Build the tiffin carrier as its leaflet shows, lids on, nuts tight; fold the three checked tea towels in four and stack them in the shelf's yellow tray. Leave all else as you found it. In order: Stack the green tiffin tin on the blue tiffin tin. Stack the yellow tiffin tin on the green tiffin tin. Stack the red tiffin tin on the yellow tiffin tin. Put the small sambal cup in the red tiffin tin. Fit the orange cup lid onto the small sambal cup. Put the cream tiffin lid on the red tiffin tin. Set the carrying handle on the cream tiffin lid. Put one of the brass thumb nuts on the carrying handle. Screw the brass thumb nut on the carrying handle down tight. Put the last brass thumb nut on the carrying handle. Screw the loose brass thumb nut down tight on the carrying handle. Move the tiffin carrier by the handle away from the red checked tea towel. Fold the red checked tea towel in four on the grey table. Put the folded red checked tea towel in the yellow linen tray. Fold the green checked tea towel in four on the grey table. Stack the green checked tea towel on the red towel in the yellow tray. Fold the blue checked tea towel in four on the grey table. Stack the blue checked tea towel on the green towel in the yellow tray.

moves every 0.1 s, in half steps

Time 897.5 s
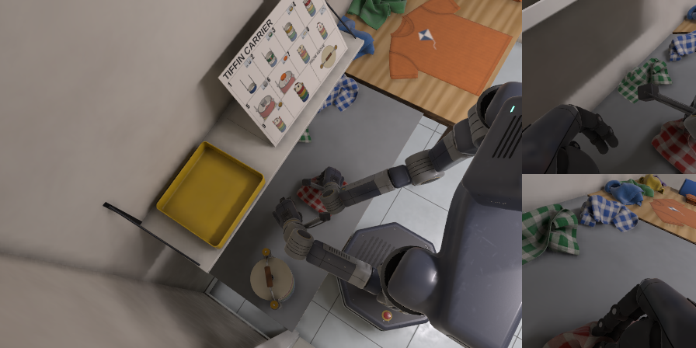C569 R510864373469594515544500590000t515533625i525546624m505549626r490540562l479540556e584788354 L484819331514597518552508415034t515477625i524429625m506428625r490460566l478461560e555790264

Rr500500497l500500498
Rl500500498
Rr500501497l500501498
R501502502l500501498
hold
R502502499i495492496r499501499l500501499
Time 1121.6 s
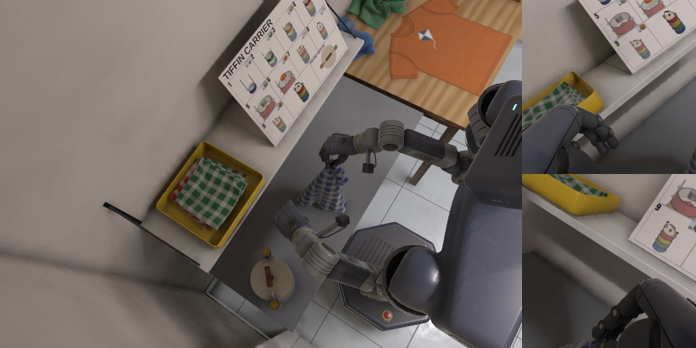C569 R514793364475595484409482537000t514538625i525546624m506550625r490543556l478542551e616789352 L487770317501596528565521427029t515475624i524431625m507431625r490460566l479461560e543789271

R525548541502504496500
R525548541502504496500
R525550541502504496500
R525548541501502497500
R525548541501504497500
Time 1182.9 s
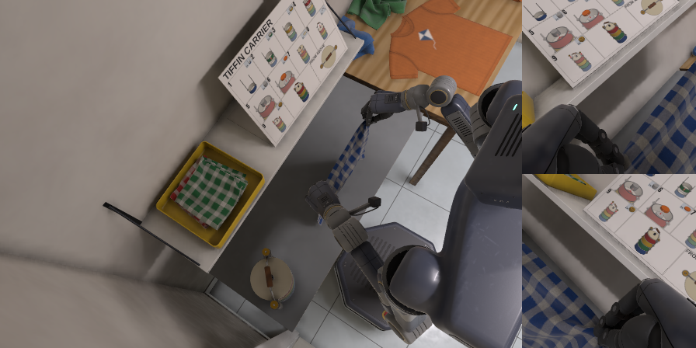C569 R548786394474596497406475523000t515546625i524550626m505553626r490543556l478541551e634784348 L508786336498596529553525419000t517462625i523454624m508451626r490457556l478459551e559786246

R537506476500488493500 L537508476492508496500
R548510468500486488500e549474494 L548510468489510495500
R553510465498484487500 L553510465489512495500
R555512464498482487500 L554510462488512493500
R555512464498482487500 L554512462487512494500
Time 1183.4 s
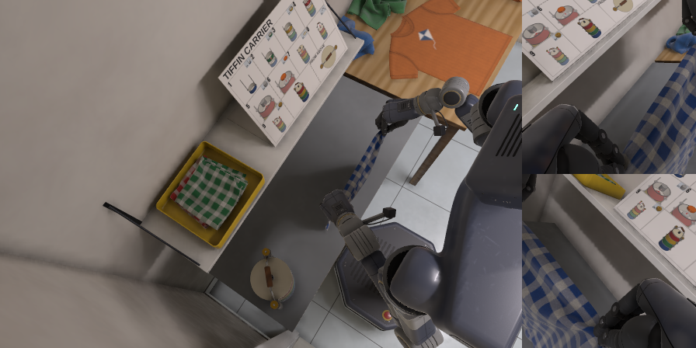C569 R561788386484599494402485510000t515546625i524550626m505553626r490543556l478541551e646777345 L521788327504598519546515413000t517462625i523454624m508451626r490457556l478459551e563782237

R552514463498482487500 L553514465487512494500
R551516464498482487500 L552516466488510493500
R551520464498482487500 L552520466488510493500
R547530469500486488500 L547532469488510493500
R538542475501488490500 L538544475491508494500
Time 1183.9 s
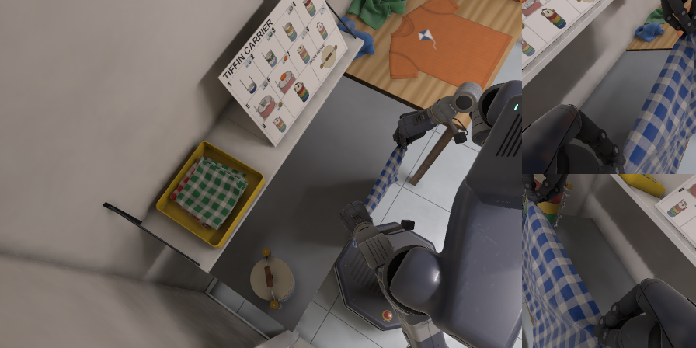C569 R575794376497600491400497494000t514546625i524550625m505553626r490543556l478541551e658766338 L535794318511599507538503407000t517462625i523454624m508451626r490457556l478459551e567773224

R527554482501492490500 L526554481492506496500
R516562487500496493500 L516560487493502497500
R508566495499498496500 L508564495496500498500
R505566497499500496500 L505566497496500498500e498490487
R505566497501500494500 L505566497e495494492
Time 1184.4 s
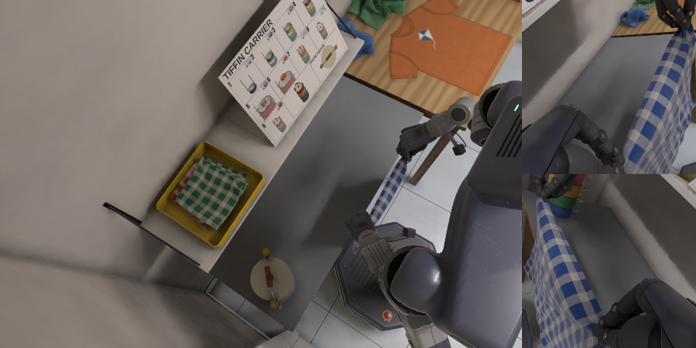C569 R580811373504600491401503490000t514546625i524550625m505553626r490543556l478541551e661761334 L540811314514599501535496407000t517462625i523454624m508451626r490457556l478459551e569767217

R504566495 L505566497497500499500
R504564495501500497500 L505566497497500499500
R505564497501500497500 L505566497497500499500
R502564499501500497500 L502564499497500499500
R498562501501502497500 L498562501497498499500
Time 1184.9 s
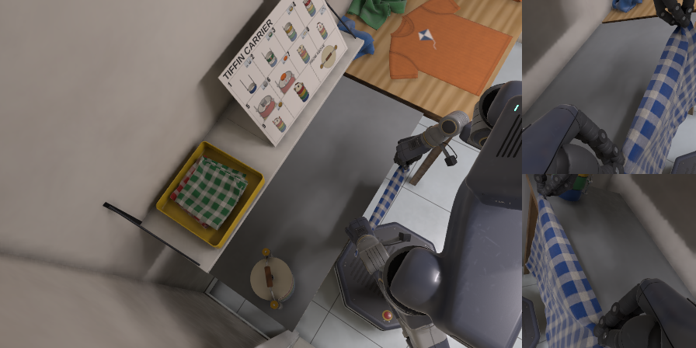C569 R581829372508599492401507490000t514546625i524550625m505553626r490543556l478541551e660762334 L541829313515599498535493407000t517462625i523454624m508451626r490457556l478459551e568768218

R487552509502504499500 L487554506
R477542515501506502500 L476542514500496500500
R470530520499508503500 L470530520503494501500
R467520522499508503500 L467520522504494502500
R467516522501508504500 L465516520504494502500
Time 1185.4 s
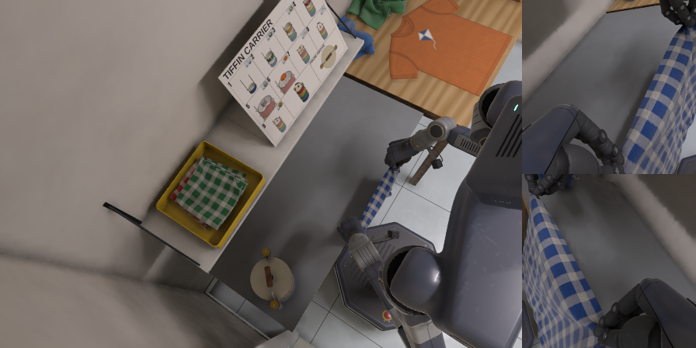C569 R575840376506599491400506496000t514546625i524550625m505553626r490543556l478541551e654770337 L535840318515599500539494408000t517462625i523454624m508451626r490457556l478459551e566773223

R470514520501508504500 L467514519504494502500
R482508512 L482510512
R493502504 L495502503
hold
hold
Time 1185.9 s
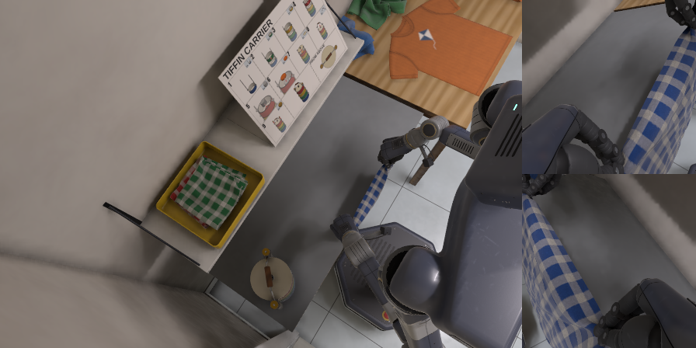C569 R571842379504600491400504499000t514546625i524550625m505553626r490543556l478541551e650773338 L530842321514599502541496409000t517462625i523454624m508451626r490457556l478459551e565776226

hold
R487506509501504502500 L485508510501498502500
R472514519501508504500 L470514520504496502500
R463516524501508504500 L463516524504494502500
R463512527501508504500 L463514524504494502500
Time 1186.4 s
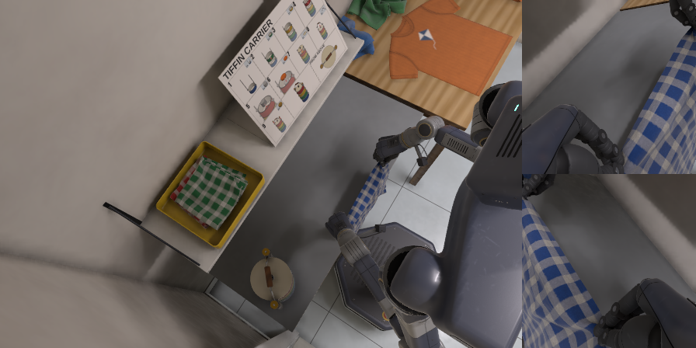C569 R566845383501600491400502504000t515546625i524550625m505553626r490543556l478541551e646776339 L525845324513599504544498410000t517462625i523454624m508451626r490457556l478459551e563779230

R463510527501506504500 L460510524504494502500
R462508525501506504500 L460508524504494502500
R462504525501506504500 L462504525504494502500
R460502526501506504500 L460502526504494502500
R458500527 L458498527504494502500
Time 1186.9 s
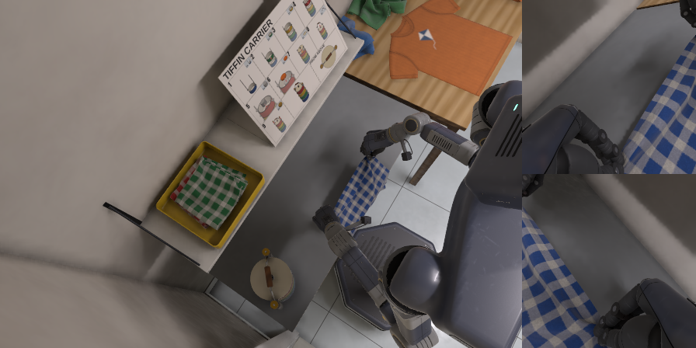C569 R555847390497600491400498510000t515546625i524550625m505553626r490543556l478541551e635783342 L514847332511599508549502413000t517462625i523454624m508451626r490457556l478459551e560783239

R457496529502504503500 L455496527502494503500
R457494529502504503500 L455496527502494503500
R458496530501504504500 L457496529504494502500
R458496527501504504500 L458496527504494502500
R458496527502504503500 L458496527504494502500
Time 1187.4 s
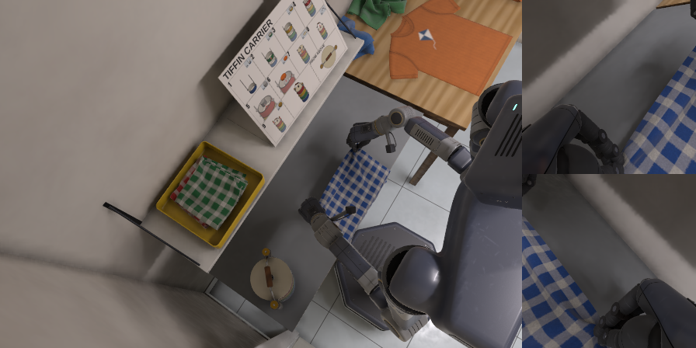C569 R542846399493599492401494513000t515546625i524550626m505553626r490543556l478541551e622788346 L502846340509599512554505416000t517462625i523454624m508451626r490457556l478459551e556787249

R458494527502504503500 L458496527504494502500
R459492529501504504500 L458494527504494502500
R463490527501502504500 L460490524505496504500
R463486524502502506500 L462486523505496504500
R467482522503502508500 L467482522505496504500
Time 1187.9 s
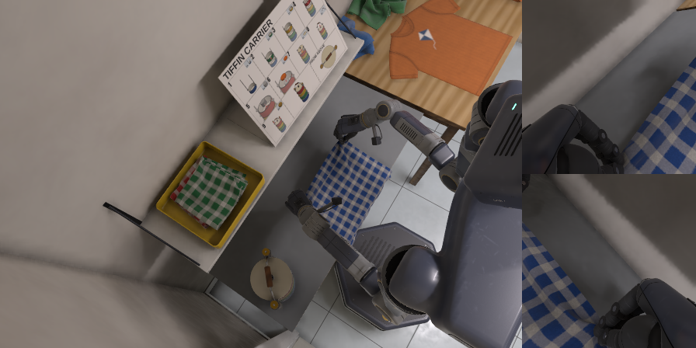C569 R531844407489599493402490516000t515546625i524550626m505553626r490543556l478541551e609790349 L490844348506599516557510419000t517462625i523454624m508451626r490457556l478459551e552789259

R471478521503502508500 L470478520506498506500
R473476520501500509500 L472476516506500506500
R475474516500500507500 L474474515506500506500
R477474515502500506500 L477474515506500506500
R477474515503500508500 L477474515506500506500
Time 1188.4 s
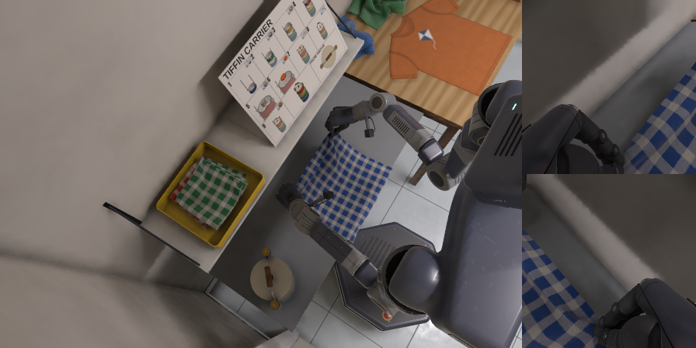C569 R523838413482598494403483516000t515546625i524550626m505553626r490543556l478541551e601790351 L482838353501598521557517420000t517462625i523454624m508451626r490457556l478459551e549790265

R480478513501500509500 L479478512505500504500
R485480510 L484482508505500504500
R492488505 L492488505
R498494501501500502500
hold
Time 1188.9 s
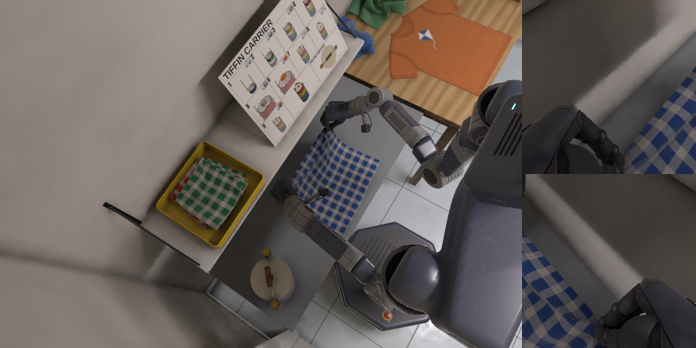C569 R519834415478597495403479516000t515546625i524550626m505553626r490543556l478541551e597789353 L478834356499597525557521420000t517462625i523454624m508451626r490457556l478459551e547790267

hold
hold
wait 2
L503498501
hold
hold
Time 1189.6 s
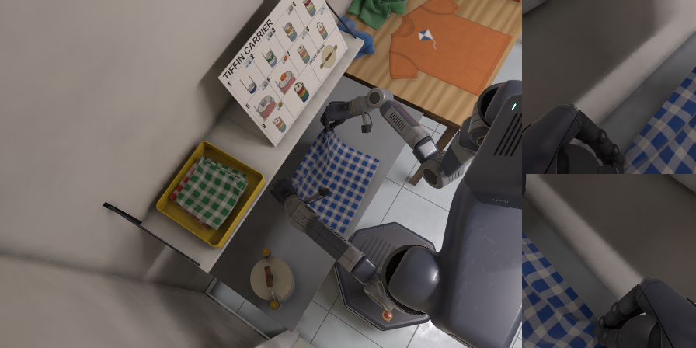C569 R519834415478597495404479516000t515546625i524550626m505553626r490543556l478541551e597789352 L478834356499597525557521420000t517462625i523454624m508451626r490457556l478459551e547790267

hold
hold
R510500493 L513502491
R520504487499500503500 L525504484503500501500
R527506480501500504500 L535504477504500502500
R532508476502500506500 L540504474504500502500
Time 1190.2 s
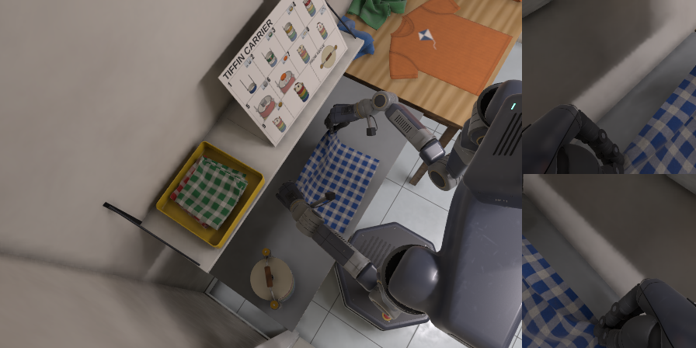C569 R523835412476597495404477516000t515546625i524550626m505553626r490543556l478541551e602790351 L484835353498596526557523421000t517462625i523454624m508451626r490457556l478459551e550790262

R535510477502500506500 L540508474504500502500
R533512478501500504500 L541510475504500502500
R530514480501500504500 L540512476504500502500
R528518481501502504500 L538514477504500502500
R530522480501502504500 L538518477504500502500
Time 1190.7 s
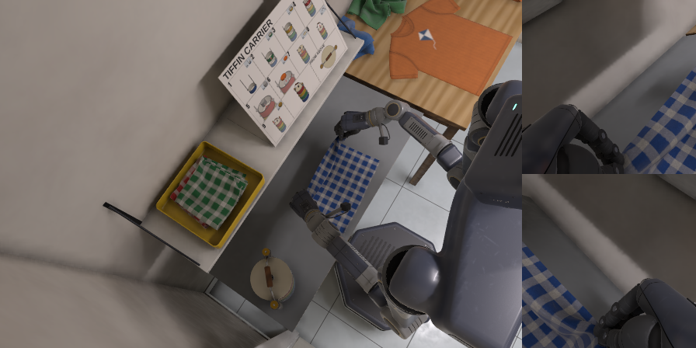C569 R531839407471596496405472516000t515546625i524550626m505553626r490543556l478541551e615789347 L494838346496595530556527422000t517462625i523454624m508451626r490457556l478459551e556787250

R530522480502500506500 L535520477502498503500
R529524483502500506500e538492496 L536520479505498504500e509488463
R528524484499502506500 L535522480
R527522482501500504500 L533524481504500502500
R528522484501500504500 L533524481504500502500
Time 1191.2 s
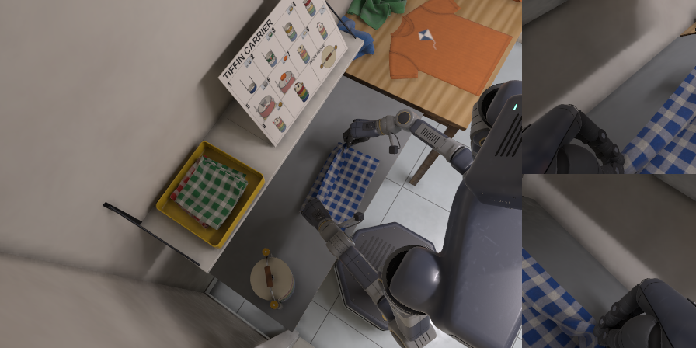C569 R539846402467594497407468517000t515546625i524550626m505553626r490543556l478541551e625787345 L504845341493594533556531423000t517462625i523454624m508451626r490457556l478459551e560784241

R528524481501502504500 L532524479504500502500
R527524482501502504500 L532524479505498504500
R526524485501500504500 L531524482
R524524486501500504500 L529526483502498503500
R523524485501502504500 L528526484504498502500
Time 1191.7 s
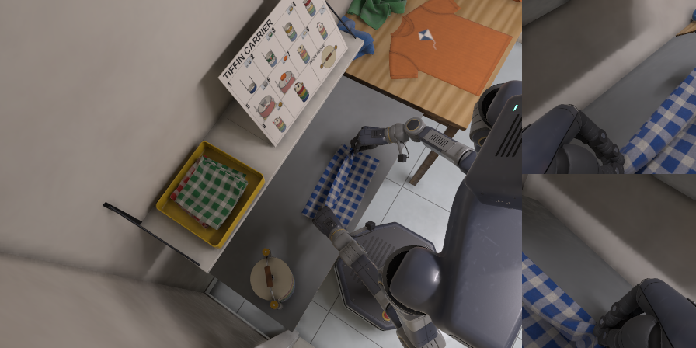C569 R545853398463593498408464518000t515546625i524550626m505553626r490543556l478541551e630785342 L512852336490593536556535425000t517462625i523454624m508451626r490457556l478459551e564781236

R523524485502502503500 L527526482504500502500
R522524486502502503500 L525528484504500502500
R522524486501502504500 L525528484502498503500
R522526486 L525526484502498503500
R523524487501500504500 L526526485504498502500
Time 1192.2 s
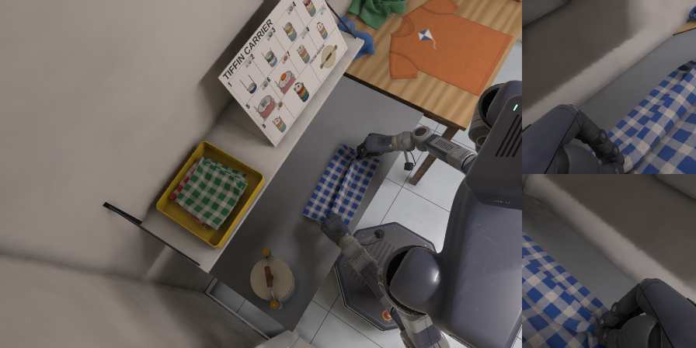C569 R551860395460592499410461519000t515546625i524550626m505553626r490543556l478541551e632784339 L518859332487591539556539427000t517462625i523454624m508451626r490457556l478459551e566780234

R522524486501502504500 L526528485504498502500
R522524486501502504500 L523526485504498502500
R520522487 L522524486
R515516490501500502500 L517518489501500502500
R508508495 L509510496501500502500
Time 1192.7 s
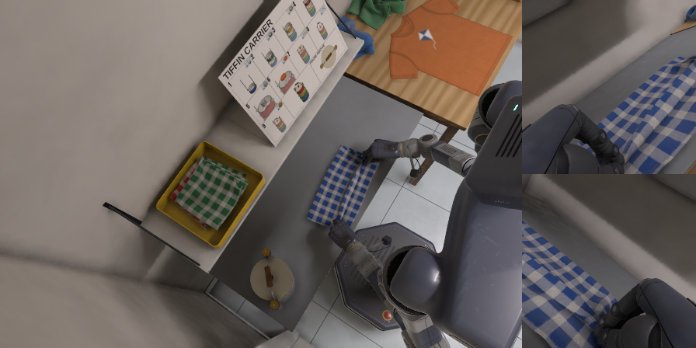C569 R556865391457590501412458519000t515546625i524550626m505553626r490543556l478541551e631784337 L524865329485590541556542429000t517462625i523454624m508451626r490457556l478459551e566780234

L504504499
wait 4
L499500498
hold
L500500500
hold
L500500500
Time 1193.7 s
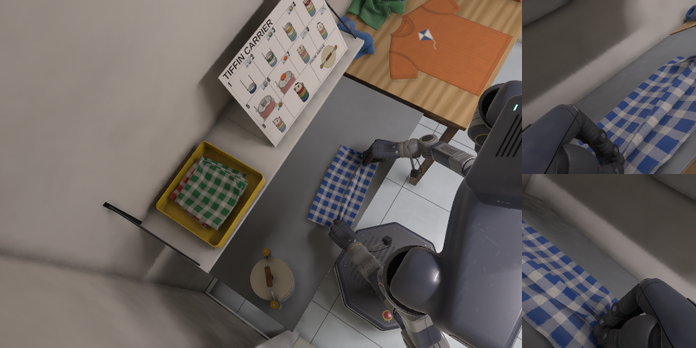C569 R556865391457590500411458519000t515546625i524550626m505553626r490543556l478541551e631784337 L524866329485590541556542429000t517462625i523454624m508451626r490457556l478459551e566780235

hold
R500500500t502516494i498494497m500491495r500499501l500500501
R496498501t501508497i499499499m501494497r500500503
R493496500t500494500i500505500m501503499r500497508l501498505
R493496500t500488500i499508500m501506499r500498506l501498507
R494496502t499490499i500506500m500505499r500499504
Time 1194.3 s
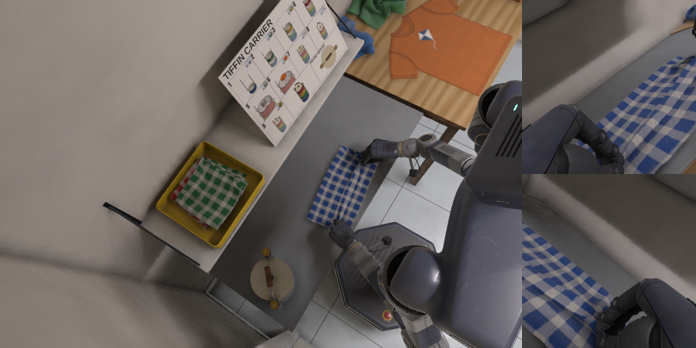C569 R555865392457590500411458519002t515539625i524556625m506556625r490541563l478539557e630784337 L524866329485590541556542429000t517462625i523454624m508451626r490457556l478459551e566780235

R494496502t500488499i500509500m500508500r500500502l500499504
R497494507t500494500i500506500m500505500r500500502l500500502
R504494514t500491500i500509500m500509500r500500502
R512494521m500506500r500500502
R514494524t500496500i500504500l501500500
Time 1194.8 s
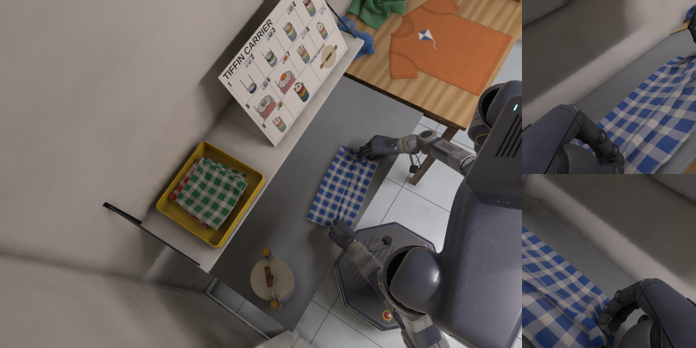C569 R556863395457590500411458519025t515527624i524567625m506567625r490541565l478539560e629784338 L524866329485590541556542429000t517462625i523454624m508451626r490457556l478459551e566780235

R515492523
R516492525e498502511
R516484525
R514470522
R512460518
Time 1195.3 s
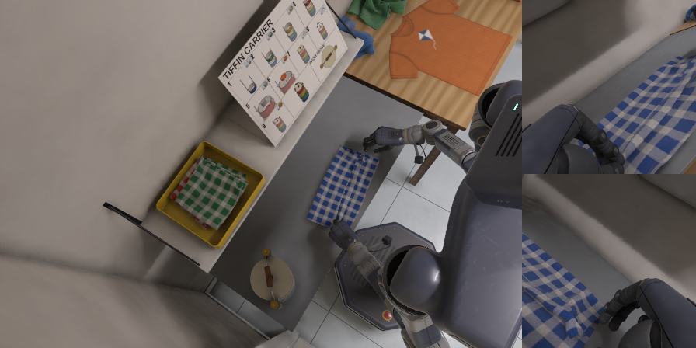C569 R560858402457590500411458519026t515526624i524567625m506567625r490541566l479539559e629785340 L524866329485590541556542429000t517462625i523454624m508451626r490457556l478459551e566780235

R510452512
R508454509
R504464507
R502480503
R503492501
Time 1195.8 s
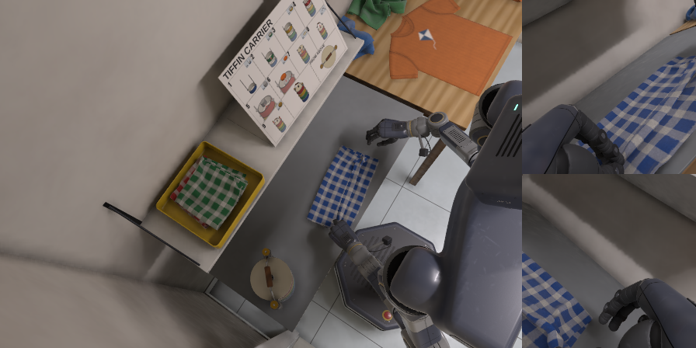C569 R561849404457590500411458519026t515526624i524567625m506567625r490541566l479539559e633783339 L524866329485590541556542429000t517462625i523454624m508451626r490457556l478459551e566780235

hold
R500500500
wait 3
L498498501
L498496504t500484494i499503499m498507496r500500501l500500501
L496494505t499495497i501493501m499497498r500501504l501501505
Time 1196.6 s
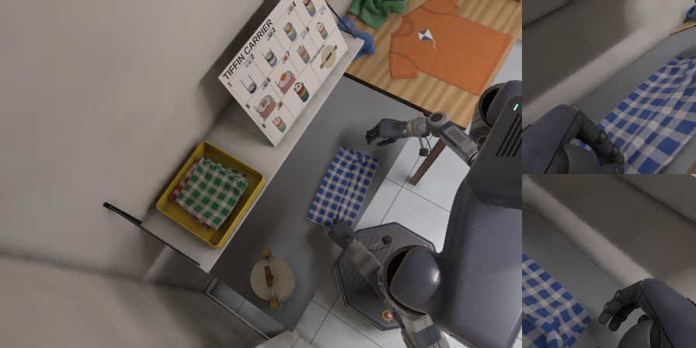C569 R561849404457590500411458519026t515526624i524567625m506567625r490541566l479539559e633783339 L523865329485590541556542429000t517462625i523453625m508451626r490457556l478459551e566780235

L496494505t498498499i501492501m499495499r500502508
L496494505t498509500i500484501m500486500r500501505l501502507
L497494502t498504501i500495499m499492501
L493494493t499511501i500487499m499488501r500500502
L489494483t500508500i500490499m499492500
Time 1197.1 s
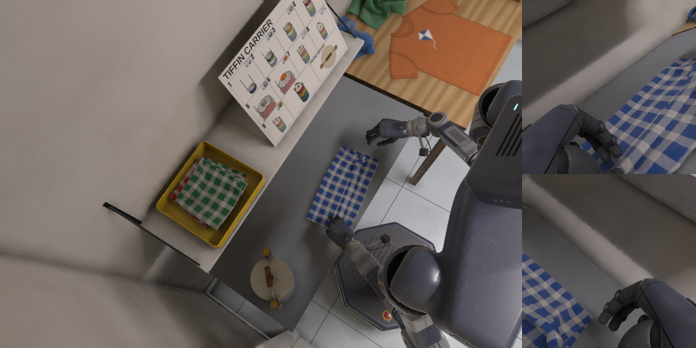C569 R561849404457590500411458519026t515526624i524567625m506567625r490541566l479539559e633783339 L522864329485590541556542429016t515469625i523440625m506437626r490459563l479461559e566780235

L487492477r500500502l500500501
L487492473r500500502
L486492471t500501500
L486486471r500501501
L488474474
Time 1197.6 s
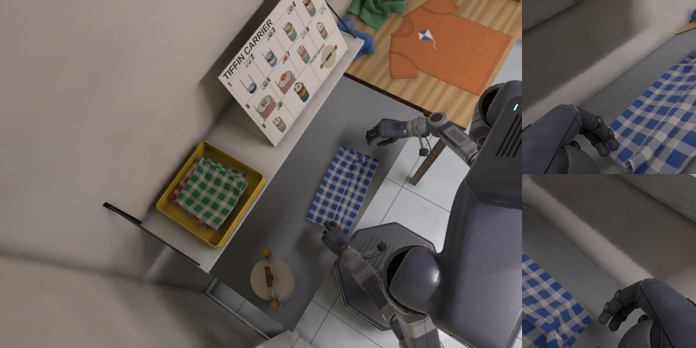C569 R561849404457590500411458519026t515526624i524567625m506567625r490541566l479539559e633783339 L518861322485590541556542429027t515474625i523433625m506432625r490459566l478461560e564777228

L491462479
L493452486
L495450489
L497458492
L498470494
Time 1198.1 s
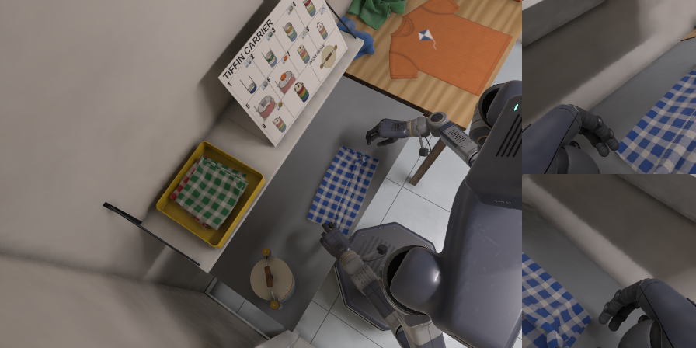C569 R561849404457590500411458519026t515526624i524567625m506567625r490541566l479539559e633783339 L516849319485590541556542429027t515474625i523433625m506432625r490460566l478461560e566772221

L498484497
L499494498
hold
hold
R495500496499502498500 L501502504497498499500t500499500i500498501
R488500493498502494500t500501500 L502504511495496496500t500498500i500501501m500502500
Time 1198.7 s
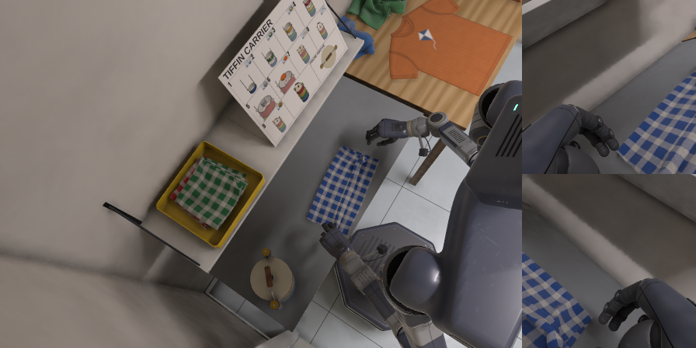C569 R561849404457590500411458519026t515526624i524567625m506567625r490541566l479539559e633783339 L516847319485590541557542429027t515474625i523433625m506432625r490460566l478461560e567771221

R483502489498502489500t501506499i500497499m500498499r500500499 L503506515491496494500t500494499i500501500
R478504488498502487500t500502500i500498500m500498500r500499500 L501504516490496492500t500498500i500503500m500503500
R477504487497502485500t500504500m500498500 L499504517490496492500t500495499i500503499m500502499
R476502485496502486500t500500501i500499501m500498501r500500501 L501504516490494492500t500501500i501500500m499500500
R477502487497504488500t500502500i500499500m500499500 L502506518488494493500t500496499i500502499m500502499l500500499
